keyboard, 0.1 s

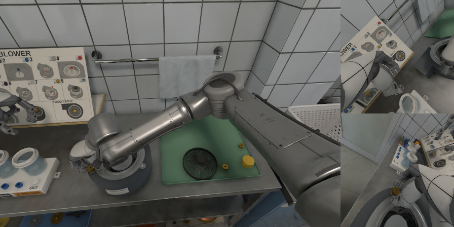R -288 547 289, 1 100 0, -100 1 6, 31, tips 15 28 134, 26 75 136, 7 75 135, -11 45 68. L -476 384 351, 0 100 0, -25 0 -97, 40, tips 14 -22 134, 25 -79 135, 7 -79 135, -11 -43 71. Base. Camera 662, 0 69 73, 100 0 0

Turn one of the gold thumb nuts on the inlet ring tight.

R> w1 q7 x1 thumb 0 1 0 index 0 -2 0
